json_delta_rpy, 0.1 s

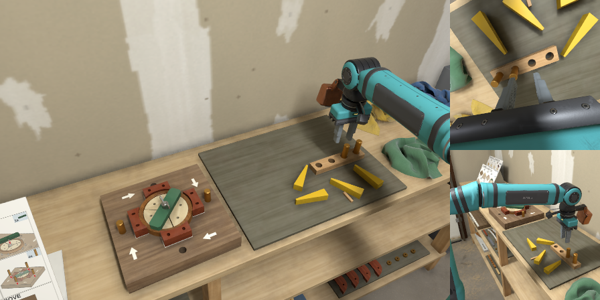R 609 77 986, 0 1 -100, -16 99 1, 33. Camera -212 538 1710, 74 -8 -67, -11 -99 -1

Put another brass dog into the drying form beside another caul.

{"arm": {"position": {"x": 1.2, "y": -4.4, "z": -1.7}}}
